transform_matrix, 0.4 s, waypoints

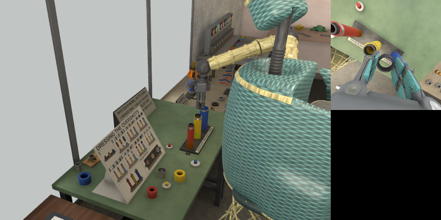R 571 -434 218, 0 0 -100, 46 -89 0, 42. Base. Camera -237 1031 1064, 52 -71 -47, -81 -59 0
matrix: 0.888 0.460 0.002 0.571 0.460 -0.888 0.005 -0.434 0.004 -0.003 -1.000 0.218; gripper: 0.042
base: 0.000 0.000 0.000

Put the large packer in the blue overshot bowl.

matrix: 0.888 0.460 0.000 0.579 0.460 -0.888 -0.004 -0.498 -0.002 0.003 -1.000 0.202; gripper: 0.037
